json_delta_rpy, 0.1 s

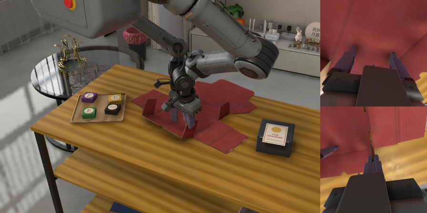R 291 -125 73, 16 -1 -99, -5 -100 0, 3. L 380 12 15, 0 0 -100, -95 -33 0, 83. Base. Camera -627 -902 933, 59 60 -54, 69 -72 -4

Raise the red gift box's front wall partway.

{"right": {"position": {"x": 7.9, "y": -0.5, "z": -1.9}, "rotation": {"roll": 0.2, "pitch": 2.3, "yaw": -0.2}, "grip": 0.04}, "left": {"grip": 0.89}}
